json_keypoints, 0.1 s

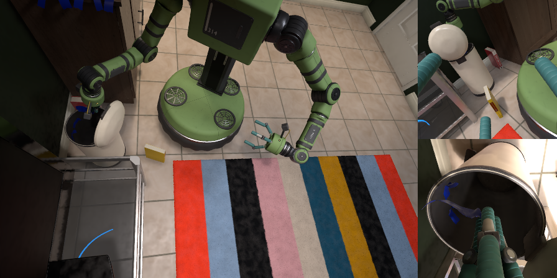R 449 -403 418, 8 -17 -98, -81 57 -17, 3. L 295 261 550, -9 -99 -7, -100 8 5, 102. Camera 785 84 1318, -44 3 -90, -36 91 21
{"right": {"points": [439.0, -382.4, 535.5, 457.9, -409.9, 419.7, 439.3, -396.7, 415.8]}, "left": {"points": [305.2, 380.3, 558.5, 234.3, 266.0, 553.6, 355.7, 256.0, 547.3]}}

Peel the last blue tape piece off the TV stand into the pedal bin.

{"right": {"points": [463.0, -383.5, 493.7, 464.5, -408.0, 375.8, 448.5, -396.0, 374.8]}, "left": {"points": [305.2, 380.4, 558.5, 234.3, 266.1, 553.6, 355.7, 256.1, 547.2]}}
